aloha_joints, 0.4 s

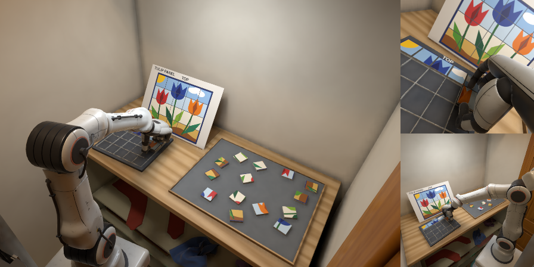R joints -10 -3 125 -17 24 20, 582 105 25, 2 12 -99, 100 -10 1, 25, tips 24 33 155, 24 95 157, 9 64 89, -14 61 80, -31 60 72. Torso joints 357. Base. Camera -213 -435 858, 73 28 -62, 39 -92 4
[-0.168, -0.060, 2.190, -0.291, 0.410, 0.357, 0.18, 0.024, 0.033, 0.155, 0.024, 0.095, 0.157, 0.009, 0.064, 0.089, -0.014, 0.061, 0.080, -0.031, 0.060, 0.072, 0.357, 0.000, 0.000, 0.000]

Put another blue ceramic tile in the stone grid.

[-0.168, -0.061, 2.190, -0.291, 0.411, 0.357, 0.21, 0.023, 0.030, 0.155, 0.024, 0.098, 0.157, 0.009, 0.064, 0.089, -0.015, 0.061, 0.080, -0.031, 0.059, 0.073, 0.357, 0.000, 0.000, 0.000]
